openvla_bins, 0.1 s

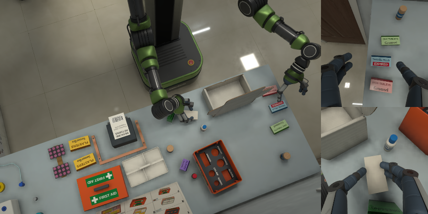R 145 33 1435, 56 40 73, -17 91 -37, 35, tips 0 -27 145, 12 20 145, -12 29 147. L 622 -57 1384, 20 70 68, -94 33 -6, 101, tips 0 60 146, 12 -59 147, -12 -59 147. Base. Camera 2238, 0 -27 -96

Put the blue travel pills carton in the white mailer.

129 129 132 128 127 127 41 128 128 128 128 128 128 128 128 128 128 129 129 128 128 128 207 128 128 128 128 128 128 128 128 128 128 128 128
